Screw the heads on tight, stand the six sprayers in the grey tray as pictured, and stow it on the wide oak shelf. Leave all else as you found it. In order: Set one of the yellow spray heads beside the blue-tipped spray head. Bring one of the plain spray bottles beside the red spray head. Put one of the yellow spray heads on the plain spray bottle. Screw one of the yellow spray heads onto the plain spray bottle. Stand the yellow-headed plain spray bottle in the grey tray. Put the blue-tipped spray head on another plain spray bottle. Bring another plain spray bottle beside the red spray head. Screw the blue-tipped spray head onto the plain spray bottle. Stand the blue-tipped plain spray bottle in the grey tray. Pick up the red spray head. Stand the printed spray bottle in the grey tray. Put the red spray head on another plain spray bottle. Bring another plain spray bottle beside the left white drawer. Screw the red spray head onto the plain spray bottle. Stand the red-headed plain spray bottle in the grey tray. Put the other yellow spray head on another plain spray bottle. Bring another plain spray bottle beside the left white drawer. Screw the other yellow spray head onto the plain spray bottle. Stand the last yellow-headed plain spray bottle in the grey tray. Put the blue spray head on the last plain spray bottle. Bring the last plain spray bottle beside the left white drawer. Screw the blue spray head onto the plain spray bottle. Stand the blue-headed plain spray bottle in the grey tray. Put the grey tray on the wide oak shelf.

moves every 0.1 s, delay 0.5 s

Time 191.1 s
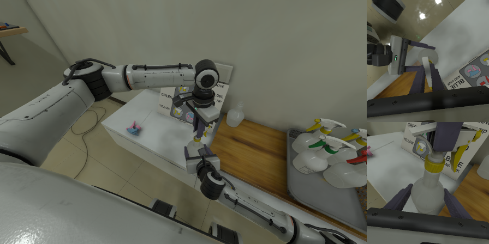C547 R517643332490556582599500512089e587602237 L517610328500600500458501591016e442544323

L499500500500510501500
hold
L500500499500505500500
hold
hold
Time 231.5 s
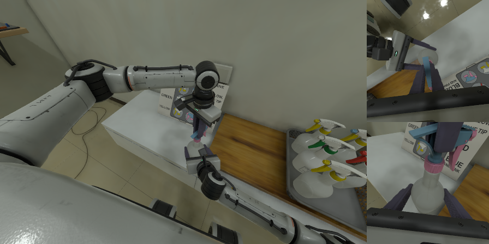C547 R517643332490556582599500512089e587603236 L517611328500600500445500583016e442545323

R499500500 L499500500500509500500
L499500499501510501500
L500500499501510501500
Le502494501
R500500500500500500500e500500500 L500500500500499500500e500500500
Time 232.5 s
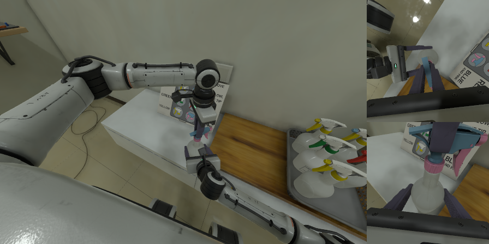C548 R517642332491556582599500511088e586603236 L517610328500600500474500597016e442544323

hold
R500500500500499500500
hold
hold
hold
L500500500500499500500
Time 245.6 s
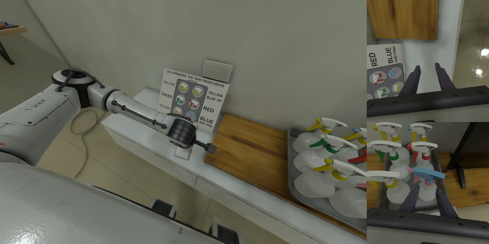C547 R650605262543576548574500433048e596597174 L510627325514591539470542414044e431549322

R442516525492470494500
R441513526495469492500e506502533
R441511527496467491500e500508538
R442509528497466490500e495511543
R442508529497466489500
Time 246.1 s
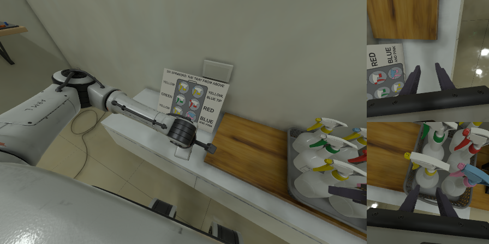C547 R622616274518592534595493470048e612588186 L510627325514591539470542414044e431549322

R442508530498466489500
R444507530498466488500
R446506529498467488500
R451506526498470489500
R459505522499475491500
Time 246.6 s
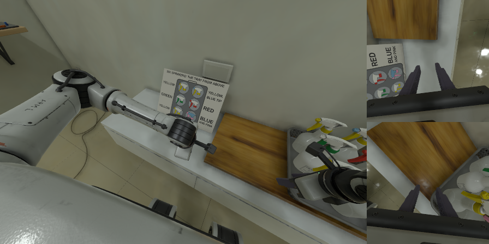C547 R590623289514593534592475530048e611592208 L510627325514591539470542414044e431549322

R470503516499482493500
R482501510500489496500
R490501505500494498500
R493501504500496499500
R494501504500496499500
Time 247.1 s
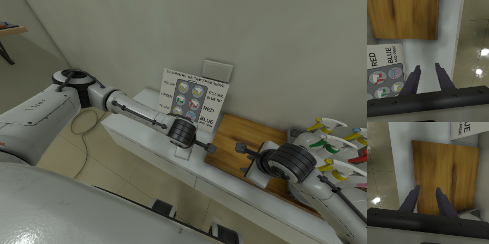C547 R562626304514592538551461577048e601595233 L510627325514591539470542414044e431549322

R493501504500496499500
R495500502500497499500
R498500501
hold
hold
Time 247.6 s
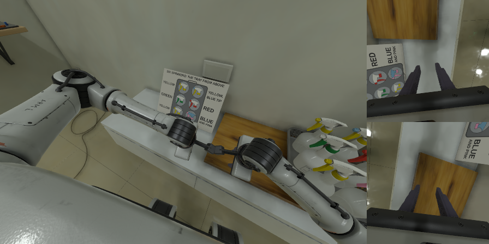C547 R554627309514591539534458584048e598594239 L510627325514591539470542414044e431549322

hold
B500500502
B500500507
B500500514
B500500523
L499500500 B500500531
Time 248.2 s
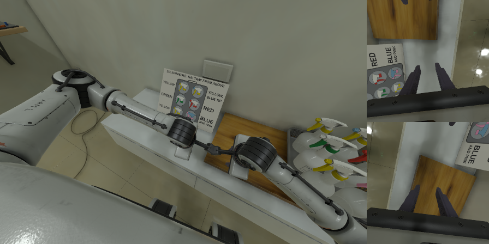C547 R552627310514591540530458585048e598594240 L510627325514591539470542414044e431549322

R499500500 B500500537
B500500544
B500500551
B500500557
B500500562
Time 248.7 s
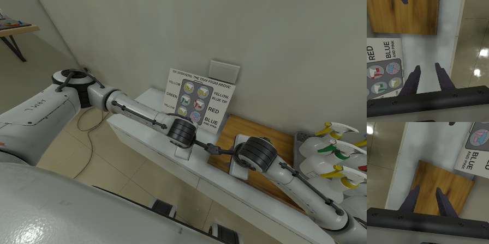C547 R552627310514591540530458585048e598594240 L510627325514591539470542414044e431549322

L499500500 B500500566
R500500501500499500500 B500500570
B500500574
B500500578
R499500500 B500500580
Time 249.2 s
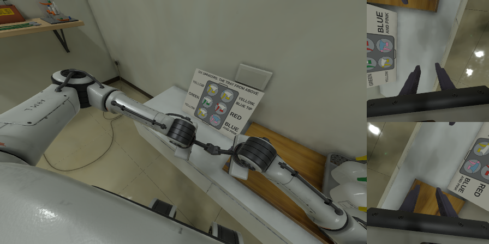C547 R552627310514591540530458585048e597594240 L509627325514591539470542414044e431549322

B500500581
B500500582
B500500582
B500500581
B500500579
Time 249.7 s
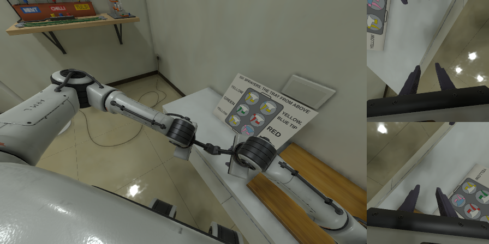C547 R552627310514591540530458586048e598594240 L509627325514591539470542414044e430549322

B500500577
B500500574
B500500570
B500500566
B500500561
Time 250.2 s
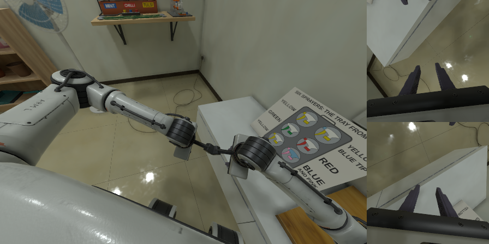C547 R552627310514591540530458586048e597594240 L509627325515591539470542414044e430549322

B500500556
R501499499 B500500549
B500500543
L501500500 B500500536
B500500529
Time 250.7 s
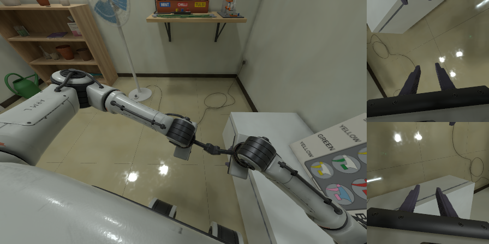C547 R552627310514591540530458586048e597594240 L509627325515591539470542414044e430549322

B500500522
B500500514
R501501500500501500500 L501500500 B500500506
B496500501
R500500500 B488500500
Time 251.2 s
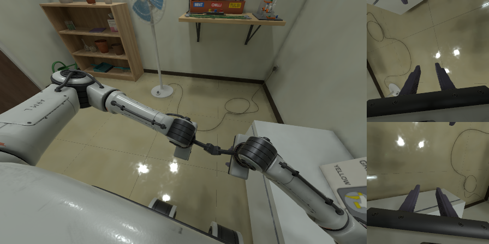C547 R552627310514591540530458586048e598594240 L509627325514591539470542414044e431549322

B478500500
B469500500
B460500500
B453500500
B446500500
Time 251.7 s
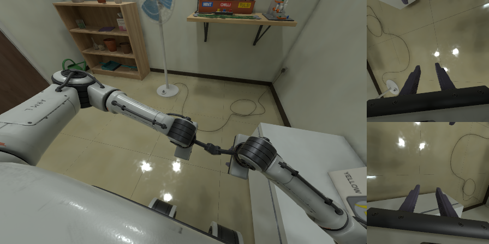C548 R552628310514591539530458586048e598594240 L510627325514591539470542414044e431549322

B441500500
B437500500
B434500500
B433500500
B433500499
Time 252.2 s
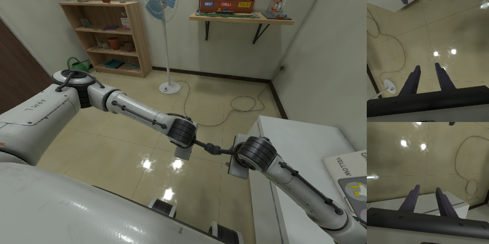C548 R552627310514591540530458586048e597594240 L510627324514591539470542414044e431549322

B435500499
B438500500
B443500500
B448500500
B455500500
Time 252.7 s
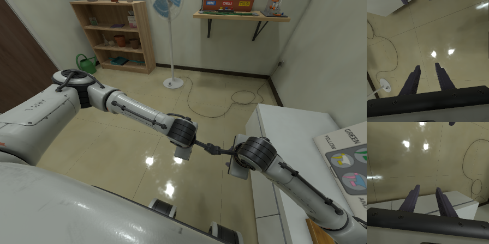C547 R552627310514591540530458585048e598594240 L510627325514591539470542414044e431549322

B463500500
B472500500
B481500500
B491500500
B498500498
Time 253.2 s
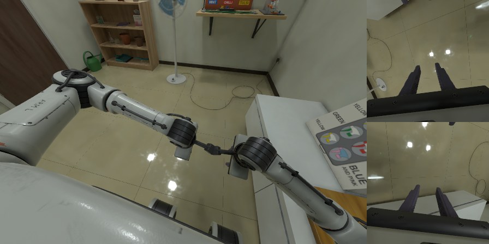C547 R552627310514591540530458585048e598594240 L510627325514591540470542414044e431549322

B500500493
B500500486
B500500479
B500500472
R501500499 B500500465
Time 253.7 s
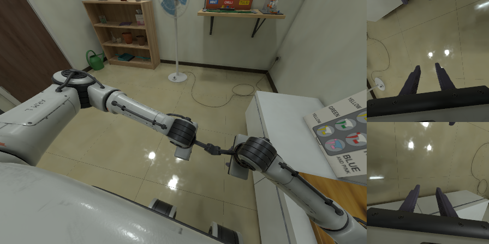C547 R552627310514591540530458585048e598594240 L510627325514591539470542414044e431549322

B499500459
L501500500 B499500453
B500500448
B500500442
B500500437
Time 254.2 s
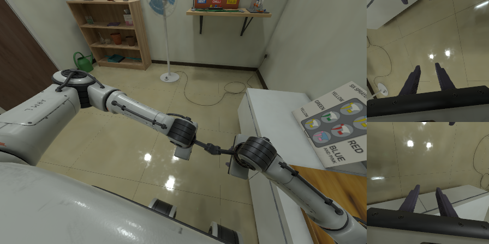C547 R552627310514591540530458585048e598594240 L510627325514591539470542414044e431549322

B500500433
B500500429
B500500426
B500500423
B500500420
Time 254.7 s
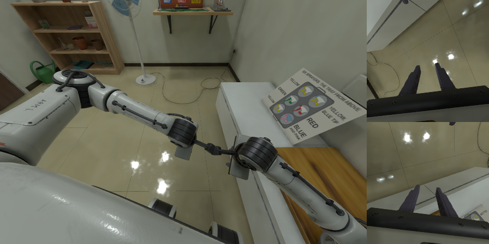C547 R552627310514591540530458585048e598594240 L510627325514591539470542414044e431549322

R501500500 B500500418
L501500500 B500500418
B500500418
B500500417
B500500418
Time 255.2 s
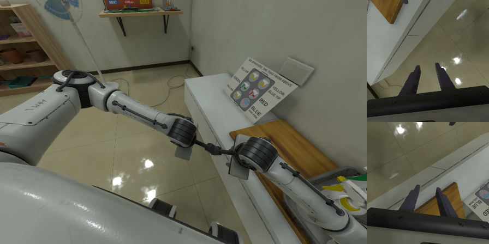C547 R552627310514591540530458585048e598594240 L510627325514591539470542414044e431549322

B500500419
B500500421
B500500424
B500500427
B500500430
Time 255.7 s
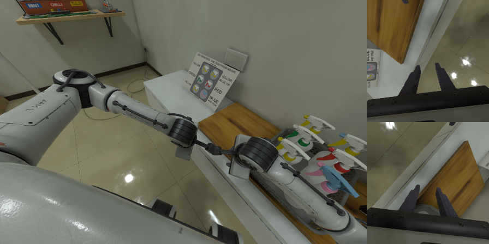C547 R553627310514591540530458585048e598594240 L510627325514591539470542414044e432549322

B500500434
B500500439
R499500500 B500500444
L499500500 B500500450
B500500456
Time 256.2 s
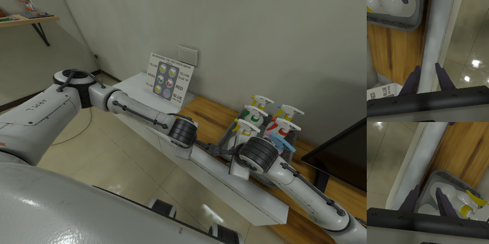C547 R552627310514591540530458585048e598594240 L510627325514591539470542414044e432549322

B500500461
B500500467
B500500474
B500500482
L499499500 B500500489
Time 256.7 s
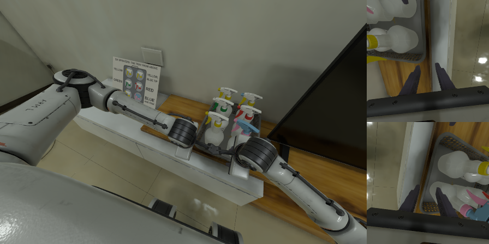C547 R552627310514591540530458585048e598594240 L510627325514591539470542414044e431549322

R499500501 B500500495
hold
hold
hold
R502506501500500500481 L501506501500500500485
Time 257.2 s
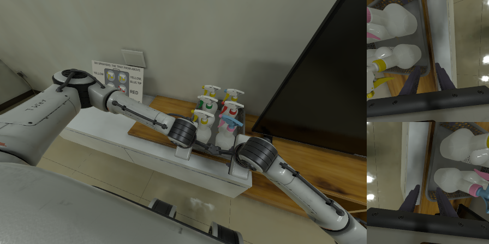C547 R552627310514591540530458585048e598594240 L510627325514591539470542414044e431549322

R504512502 L503513502
R504519505 L504519505
R504523508 L504523508501500500500
R504524509500499500500 L504524509
R503522509 L504523509
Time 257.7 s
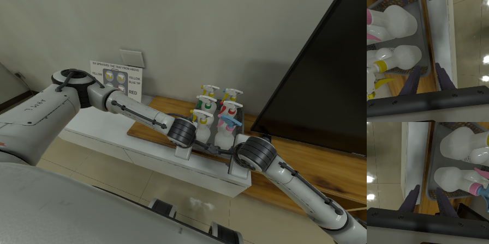C547 R552628310514591540530458585048e598594240 L510628325514591539470542414044e431549322

R503519508 L503519509
R502516507 L502515507
R501511505 L502511505
R501508503 L501509504
R501506502 L501506503
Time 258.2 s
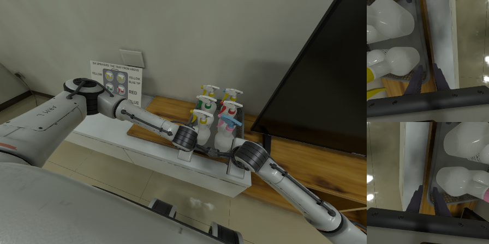C547 R555640314514591539530458586029e598596237 L512640329514591540470542415029e434556321

R501504502 L501504502
hold
hold
hold
hold
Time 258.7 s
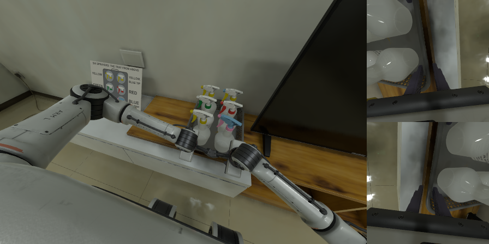C547 R556646317514591540530458586029e597596236 L513646332514591540470543415029e435559321

R500500500501500500471 L500500500500500500471
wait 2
R500500500
hold
R499501499499500500500
R499501499
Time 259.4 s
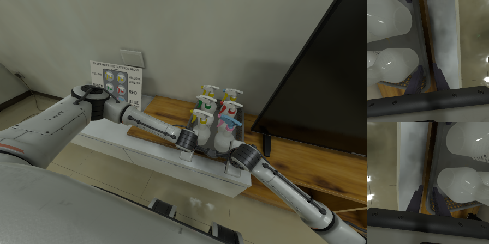C547 R556647317514590540530457585029e597597236 L513647332514590540470543415029e435559320

R499499499500500500500 L500498500
R499497499 L500496500501500500500
R500493499502500499500 L500492500502499500500
R500490498 L500489499503499499500
R499489497502500499500 L499488498e499492502
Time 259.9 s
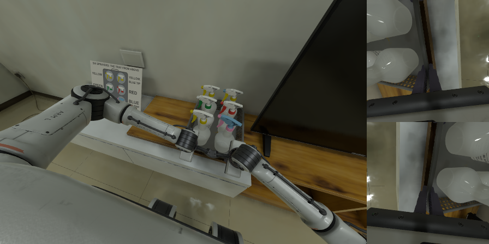C547 R556646317514590540530457585008e597596236 L513647332514591540470543415007e435559320

R499487498504500499500 L500486499504500499500
R499487497 L499486498505500498500
R498489495503499498500 L498487496
R499491496 L499489496
R500493496502500499500 L500491497
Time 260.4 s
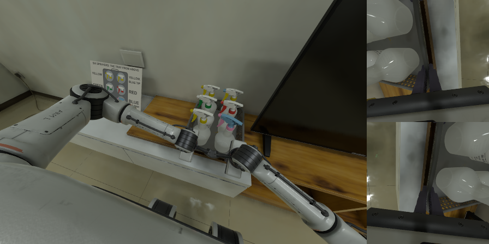C548 R555643316514590541530457585008e598596236 L513644331514590541470543415008e435557321

R499495497 L500493498
R499497498 L500495498
R500498499 L500497499
hold
hold
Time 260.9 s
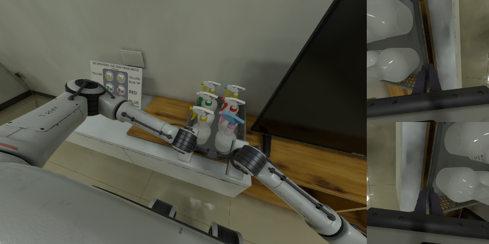C547 R554638314515589544530454584008e599596235 L512638329515589543470546416008e434555321

hold
B500500506
B499500515
B498500526
B497500537
R499499500 L499498500 B497500547
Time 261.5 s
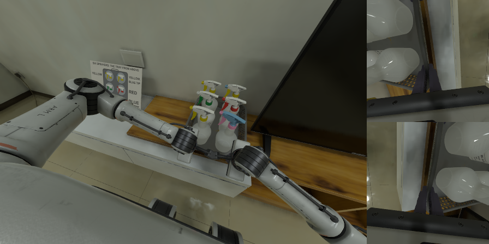C548 R554637313515589544530454583008e599596235 L512637328515589543470546416008e434554321

B497500555
L500498501503499498500 B496500562
R500500501502499499500 B495500568
B495499573
B495499576
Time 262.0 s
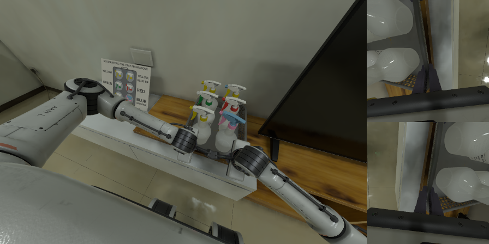C548 R554637313515589544530454583008e598596237 L511637328515589543470546416008e431554320

B495500577
B495500577
R500499500 B495500576
B495499573
B496499568
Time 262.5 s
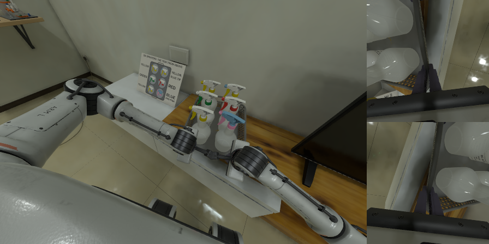C548 R554637313515588544530453583008e598596238 L511637328515589544471547417008e430555319

B496500561
B496500554
B497500546
L501498500502500498500 B498500536
R501499500 B498500526
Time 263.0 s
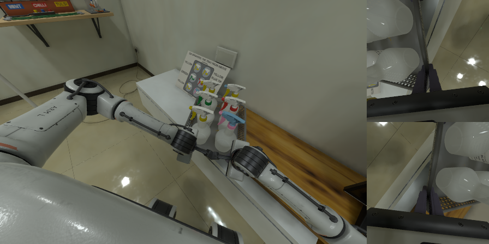C548 R554637313515588544529453583008e598596238 L511637328515589544471546416008e431555320

R501499499 B499500515
L502498501 B499500505
R501500500 B495500500
B488500499
B480500500
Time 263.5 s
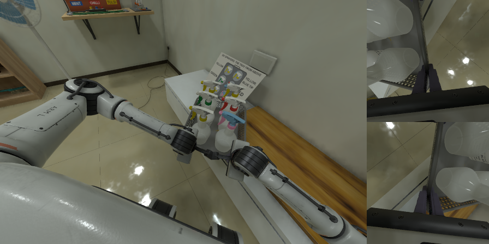C548 R554637313515588544529453583008e598596236 L511637328515589544471546416008e433555321

B472500500
B465500500
B459500500
B453500500
B448500500
